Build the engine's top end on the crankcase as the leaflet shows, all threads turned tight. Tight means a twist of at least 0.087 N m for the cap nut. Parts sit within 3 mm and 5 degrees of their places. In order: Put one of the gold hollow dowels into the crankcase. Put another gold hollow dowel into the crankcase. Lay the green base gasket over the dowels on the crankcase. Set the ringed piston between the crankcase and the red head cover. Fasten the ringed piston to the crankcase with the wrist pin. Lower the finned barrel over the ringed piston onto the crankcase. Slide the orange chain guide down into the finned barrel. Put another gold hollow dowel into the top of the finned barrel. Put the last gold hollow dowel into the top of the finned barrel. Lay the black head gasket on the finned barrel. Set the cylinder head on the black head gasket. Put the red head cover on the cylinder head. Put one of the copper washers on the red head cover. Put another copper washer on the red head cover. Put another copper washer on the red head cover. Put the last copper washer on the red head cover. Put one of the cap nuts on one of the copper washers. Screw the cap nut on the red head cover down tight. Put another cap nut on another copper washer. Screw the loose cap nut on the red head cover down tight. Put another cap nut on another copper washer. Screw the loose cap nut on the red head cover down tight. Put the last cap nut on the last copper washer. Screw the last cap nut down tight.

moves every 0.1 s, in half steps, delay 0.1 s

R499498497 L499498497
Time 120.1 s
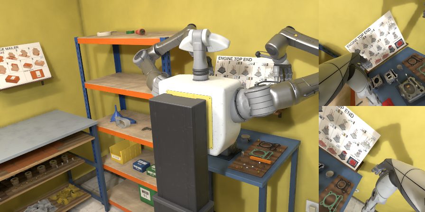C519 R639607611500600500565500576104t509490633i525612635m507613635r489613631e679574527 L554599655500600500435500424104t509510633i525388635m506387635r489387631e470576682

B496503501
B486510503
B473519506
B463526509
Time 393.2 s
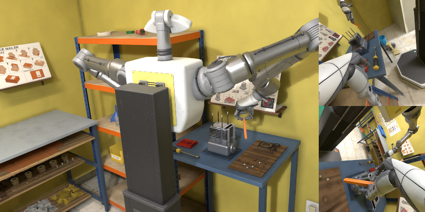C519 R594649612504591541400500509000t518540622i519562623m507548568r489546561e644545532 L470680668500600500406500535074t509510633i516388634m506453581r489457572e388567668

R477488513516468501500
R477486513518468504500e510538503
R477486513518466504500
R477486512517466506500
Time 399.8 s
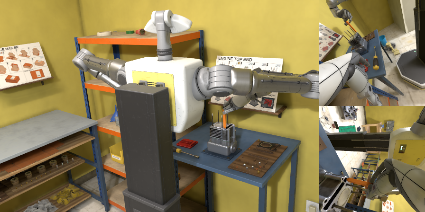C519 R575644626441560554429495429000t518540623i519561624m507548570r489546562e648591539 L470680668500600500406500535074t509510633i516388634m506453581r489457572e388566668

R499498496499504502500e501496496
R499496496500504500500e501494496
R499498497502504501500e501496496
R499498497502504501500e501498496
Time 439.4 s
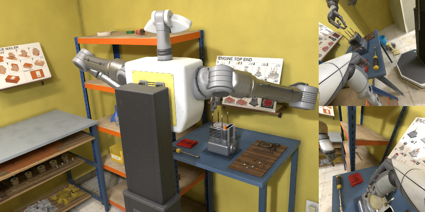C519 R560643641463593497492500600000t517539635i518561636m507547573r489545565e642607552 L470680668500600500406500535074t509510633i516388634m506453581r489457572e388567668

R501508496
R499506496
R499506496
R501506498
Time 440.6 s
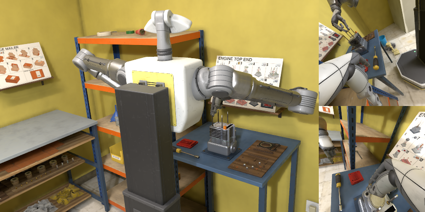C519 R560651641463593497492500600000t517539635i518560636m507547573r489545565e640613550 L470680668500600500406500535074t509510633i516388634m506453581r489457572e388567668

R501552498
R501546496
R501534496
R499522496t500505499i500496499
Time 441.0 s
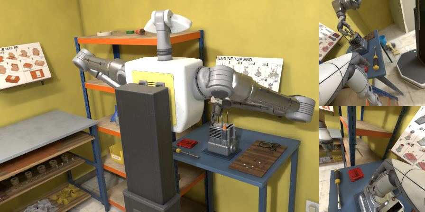C519 R560662641463593496492500600000t517539635i518560636m507548573r489545565e637620547 L470680668500600500406500535074t509510633i516388634m506453581r489457572e388567668

Rt500502500i500499500
R501506498t500498500i500501500
Ri500502500
R503504499t500496500
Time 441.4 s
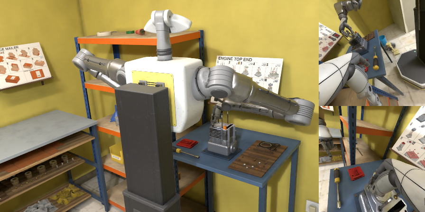C519 R560664641463593497492500600000t517540634i518560636m507548573r489545565e637621547 L470680668500600500406500535074t509510633i516388634m506453581r489457572e388567668

Ri499502500
Rt499495501i499504500
Rt499494501i499506500m500500502r500500502
Rt499496500m500500503r500499504
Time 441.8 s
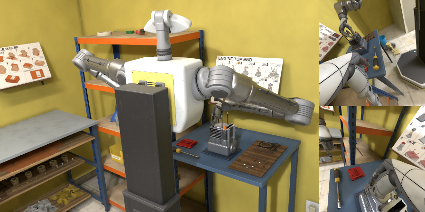C519 R560664641463593497492500600003t516536634i518563636m507548573r489545565e637621547 L470680668500600500406500535074t509510633i516388634m506453581r489457572e388567668

Rt500498500m499501505r500499505
Rm499500504r500499504
Rm499500505
R503502499t500501500m500500505
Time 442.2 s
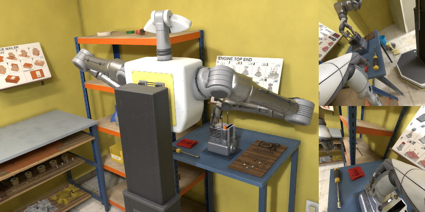C519 R560663641463593497492500600008t516533634i517568636m507548578r489543570e637621547 L470680668500600500406500535074t509510633i516388634m506453581r489457572e388567668

R503488499m500500505r500500501
R502470501
R503446499
R501428496m500499500
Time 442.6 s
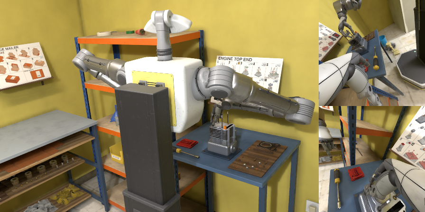C519 R560659641463593497492500600007t516534634i517568636m507547583r489543571e639617548 L470680668500600500406500535074t509510633i516388634m506453581r489457572e388567668

R499424496m500499498e519444519
R499428497e517446520
R501446498m500500498e513460513
R501466498m500500498e508474509
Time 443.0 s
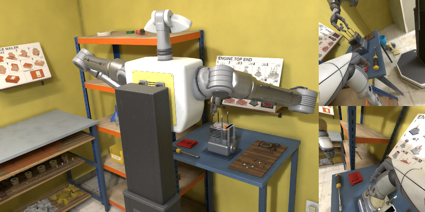C519 R560644641463593497492500600007t516534634i517567636m507546582r489543571e642607552 L470680668500600500406500535074t509510633i516388634m506453581r489457572e388567668

R499482497e504484506
R499490496m500500499
hold
hold
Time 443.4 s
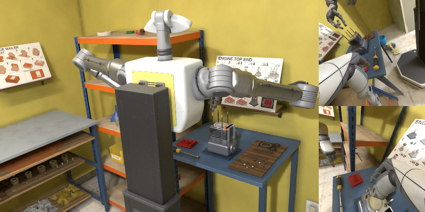C519 R560641641463593497492500600007t516534634i517567636m507547580r489543571e643605552 L470680668500600500406500535074t509510633i516388634m506453581r489457572e388566668

hold
Rt500499500i499502500
R501498498t498489502i498513502
Rt496474502i499528502
Rt494463500i499535500
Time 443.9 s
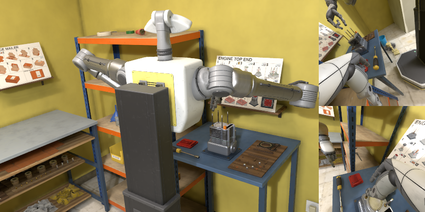C519 R560640641463593497492500600023t514524636i515580638m507547580r489543571e643605552 L470680668500600500406500535074t509510633i516388634m506453581r489457572e388566668

Rt495469497i500532496
Rt497479496i501519496
hold
hold
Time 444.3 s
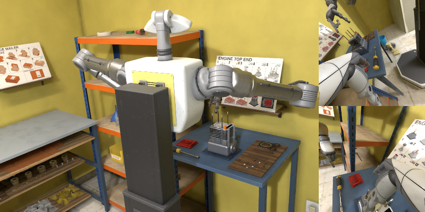C519 R560640641463593497492500600070t509492633i516609635m507547580r489543571e643605552 L470680668500600500406500535074t509510633i516388634m506453581r489457572e388566668

hold
R520498496501496498500t501506501i500498501
R544498495501490496500t502510501i500494500
R569498495502486494500t502512501i500491500
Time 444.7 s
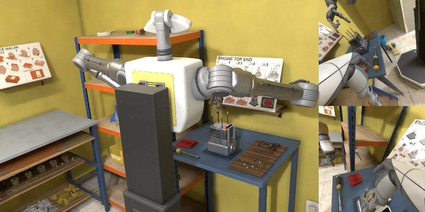C519 R565640641464593496488500599065t510496634i517607636m507547580r489543571e644601549 L470680668500600500406500535074t509510633i516388634m506453581r489457572e388566668

R588498495502482492500t502511500i500490500
R598498496502480492500t502510497i500490498
R602500497502478492500t502510494i499489495
R596508496503478490500t503510491i500489492
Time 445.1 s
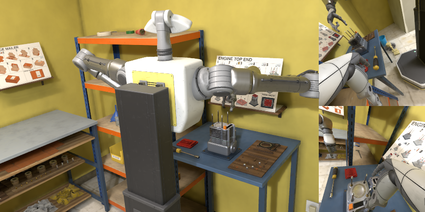C519 R586641640471595493473499596043t512510632i516592634m507547580r489543571e648588541 L470680668500600500406500535074t509510633i516388634m506453581r489457572e388567668

R592518494505480491500t503510491i500490490
R585532496505480491500t502510494i500491493
R577546496505478491500t502509497i501491496
R571560496505478491500i501490499
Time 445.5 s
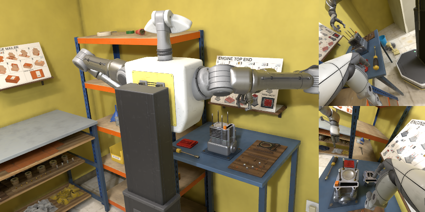C519 R603647640477597492460498592027t515521623i516581624m507547580r489543571e648585537 L470680668500600500406500535074t509510633i516388634m506453581r489457572e388566668

R564570496505478491500i501495500
R561578495505478491500t501503500i501495500
R561582495506478489500t501503500i501496500
R558580496508478490500t500503500i500496500
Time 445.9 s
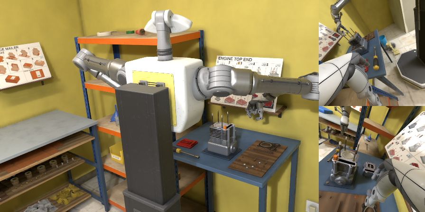C519 R619665640485599493443497582017t516527622i518572624m507547580r489543571e647595539 L470680668500600500406500535074t509510633i516388634m506453581r489457572e388566668

R560582496507478492500t501505500
R560582496505480491500t500503499i500497499m500500499r500500499e486544531
R558582496506480489500t500501500i500499500m500501500r499500500e484542535
R556578495508480490500t500501500r500500501e482544536
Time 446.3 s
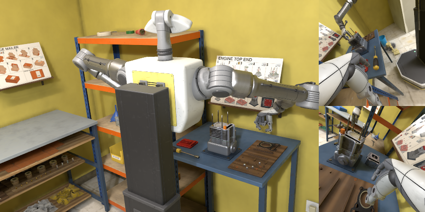C519 R633684639491600496431497572012t516530622i518569623m507547580r489543571e644605544 L470680668500600500406500535074t509510633i516388634m506453581r489457572e388566668

R550570495507480492500i500501500m500500501r500500501
R537550495504486493500
R522530497502492494500
R511514497501496496500
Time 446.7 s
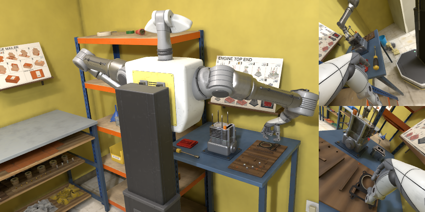C519 R642696639496600498423498564011t516531622i518570623m507547580r489543572e640612550 L470680668500600500406500535074t509510633i516388634m506453581r489457572e388566668

R505504497
R501500498
hold
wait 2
R495512490
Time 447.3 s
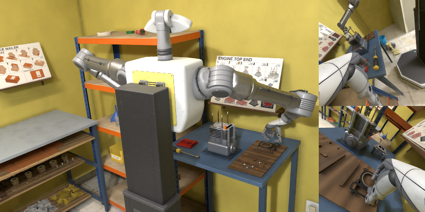C519 R642697639496600499423498563011t516531622i518570623m507547580r489543572e640613550 L470680668500600500406500535074t509510633i516388634m506453581r489457572e388566668

R489524482
R490524484
R495518490
R497516495
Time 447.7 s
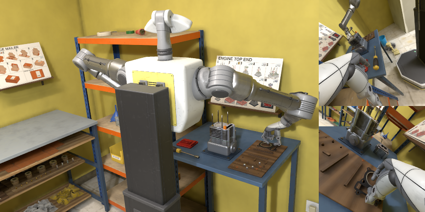C519 R641701637496600499423498564011t516531622i518570623m507547580r489543572e639616549 L470680668500600500406500535074t509510633i516388634m506453581r489457572e388566668

R497514495
R499508497
hold
hold
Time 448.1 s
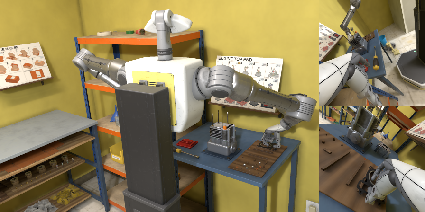C519 R640704636496600499423498563011t517531622i518570623m507547580r489543572e639617549 L470680668500600500406500535074t509510633i516388634m506453581r489457572e388566668

Rt500501500i500499500
Rt500504500i500496500
hold
R499500496t501504500i501495500
Rt501504500i501495500
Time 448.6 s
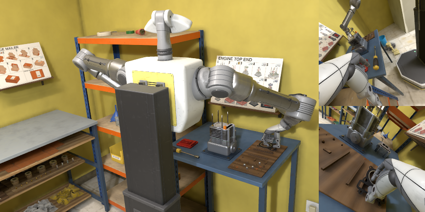C519 R640704636496600499423498563006t517535622i518567624m507547580r489543572e639617549 L470680668500600500406500535074t509510633i516388634m506453581r489457572e388566668

Rt501504500
Rt500499500i500499500
Rt500502499i500497498m500500499r500500498
Rt500503499i500496498m500500496r500500497
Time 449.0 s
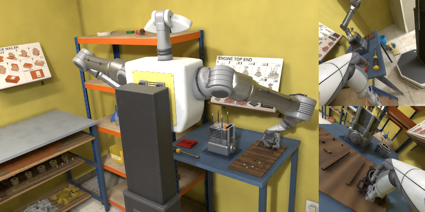C519 R640704636496600499423498564003t517536622i519565624m507547580r489543572e639617549 L470680668500600500406500535074t509510633i516388634m506453581r489457572e388566668

Rt500504499r500500497
Rt500504499m500500496r500500497
Rt500504499m500500497r500500497
Rt500504499m500500497r500500497
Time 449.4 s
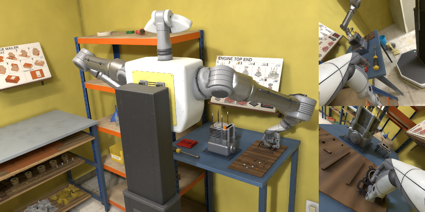C519 R640704636496600499423498564002t517537622i519563623m507547576r489543568e639617549 L470680668500600500406500535074t509510633i516388634m506453581r489457572e388566668

R501498498t500502499i500499500m500500497r500501497
R501490498m500501498
R499480497r500501499
R499472497
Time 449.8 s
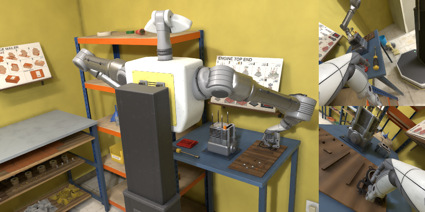C519 R641703636496600499423498564002t517537622i519564623m507547572r489544565e639616548 L470680668500600500406500535074t509510633i516388634m506453581r489457572e388566668

R496470499e509482499
R490468497e510478495
R482460496
R469442498502500501500
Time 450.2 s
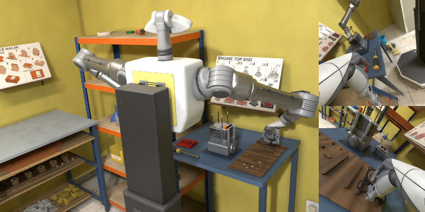C519 R639696636497600499423498564002t518537622i519564623m507548572r489544564e642611545 L470680668500600500406500535074t509510633i516388634m506453581r489457572e388566668

R459428497
R451418495
R447412495501500503500e516452482
R446412497t500503499i500498499m500500501
